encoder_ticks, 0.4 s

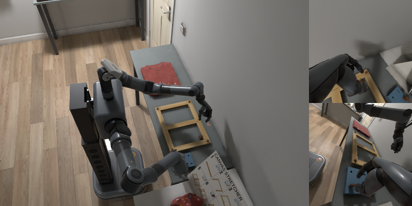R joints 55 105 -81 128 123 -32 -58, 411 -292 80, 0 0 -100, 35 94 0, 6, tips 17 30 124, 25 63 125, 6 44 75, -13 40 67. L joints 47 13 -23 77 55 -78 51, 649 -46 166, -39 -65 -65, -91 16 39, 18, tips 17 -22 124, 26 -70 125, 6 -44 75, -13 -40 67. Torso joints 661. Base. Camera 133 -909 1575, 12 60 -79, 98 -18 2
2672,3240,1132,3509,3444,1681,1387,6,17,30,124,25,63,125,6,44,75,-13,40,67,2585,2194,1790,2929,2669,1159,2630,18,17,-22,124,26,-70,125,6,-44,75,-13,-40,67,661,0,0,2048

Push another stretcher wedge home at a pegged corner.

2669,3239,1132,3504,3454,1677,1378,6,17,30,124,25,63,125,6,44,75,-13,40,66,2582,2194,1792,2930,2672,1159,2630,18,17,-22,124,26,-71,125,6,-44,75,-13,-40,66,661,0,0,2048
